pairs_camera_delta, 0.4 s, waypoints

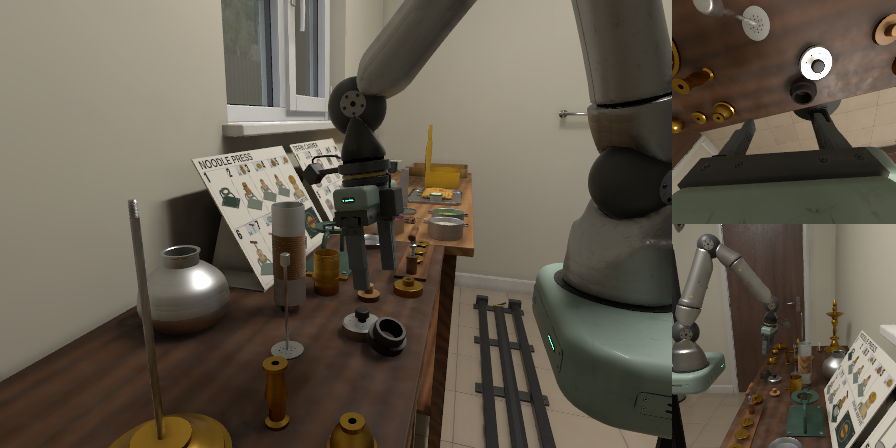R 56 65 568, 12 98 14, 49 -18 85, 84. Base. Camera 350, 1 -97 -26

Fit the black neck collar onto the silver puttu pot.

position x=+21 y=+64 z=+52 rotation rx=-10.3 ry=+23.7 rz=-9.8
